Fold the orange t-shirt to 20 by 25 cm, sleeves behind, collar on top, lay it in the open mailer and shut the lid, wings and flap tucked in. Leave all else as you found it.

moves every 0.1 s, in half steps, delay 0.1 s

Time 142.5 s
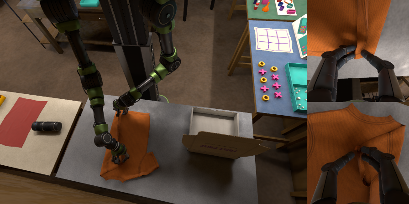C562 R424777292493592462401488489017t500483646i512516647m488517647e393694390 L417778378489599502402489515015t500517645i512484646m488484647e506702425

R512496503501500492500m500504500 L511498500497500483500m500496500
R523494504501500494500 L523496497497500488500t500503500i500497500
R535490505t500498500i500502500m500502500 L537496497499500493500i500497500m500498500
R545488507 L548494496i500498500
R545484507m500501500 L553490495t500501500
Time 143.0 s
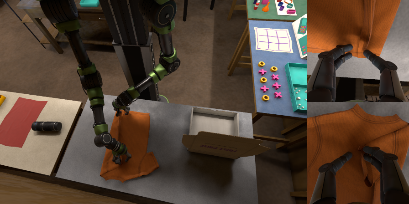C562 R428777292498593462401493489027t500477646i512521647m488521647e394693390 L421778377499600500401499515026t500522645i512479647m488479647e506702424

R534474507 L548478496
R521462507 L539466496
R510452507 L532458497
R506450507t500499500i500501500m500501500 L529454498t500501500i500499500m500499500
R504448506 L531454499
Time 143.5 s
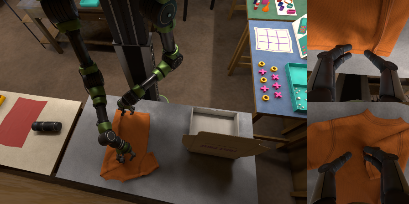C562 R435771293498592462401493489029t500477646i512522647m488522647e395694392 L430773376499600500401499515028t500523645i512478647m488478647e510701430

R504452506 L529456498
R503464503 L522468499
R503480503 L513482499
R501492503
hold
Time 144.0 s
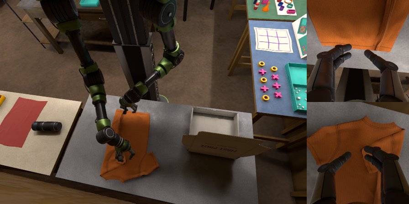C562 R435763294498592462401493489030t500476646i512523647m488523647e395695395 L435765375500600500401499515030t500524646i512477647m488477647e512699434

hold
hold
hold
R492496507500502500500 L511494500498500499500
R484492515501504498500 L524490496497500501500
R472486523502506496500 L546484490496500500500
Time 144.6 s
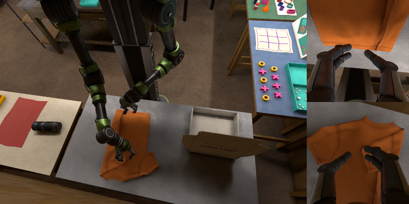C562 R435762294498593462401493489030t500476646i512523647m488523647e395695395 L436765375500600500401500515030t500524646i512477647m488477647e512699435

R462480531502508496500 L563478487493500501500
R451476539502510496500 L583472483491500500500
R444474545502514495500 L595468479488500501500
R441472548502514495500 L603466476488500501500
R438470549502514495500 L607464478489500500500
